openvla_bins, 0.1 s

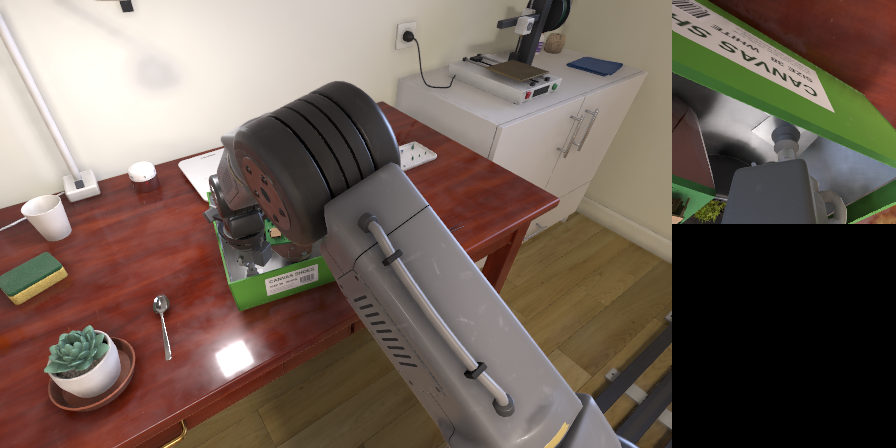R -160 99 747, -1 76 65, -40 59 -70, 40. Base. Camera 582, 1 -76 -65

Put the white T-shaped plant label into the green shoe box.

128 118 119 128 128 128 255 128 128 128
